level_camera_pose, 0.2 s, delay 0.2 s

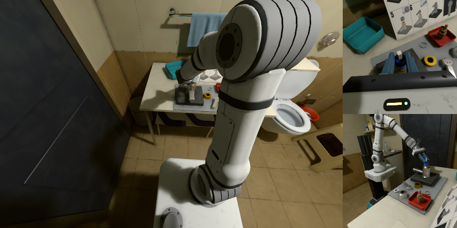R 139 445 623, 36 56 74, 90 1 -44, 24. Base. Camera 622, 0 80 60, 100 0 0
R535611406536556574590501456024 B500500500

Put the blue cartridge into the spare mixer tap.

R535614406536556574590501456001
